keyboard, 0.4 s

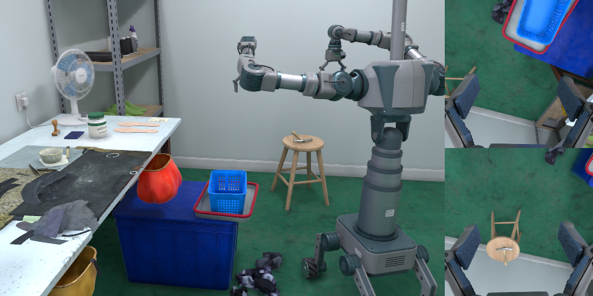R 552 355 1990, 0 100 0, -98 0 -22, 96. L 118 398 1842, 0 100 0, -98 0 -22, 96. Base. Camera 1374, 0 35 94, 100 0 0

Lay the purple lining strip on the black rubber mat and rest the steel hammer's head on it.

B 101 -60 8.0
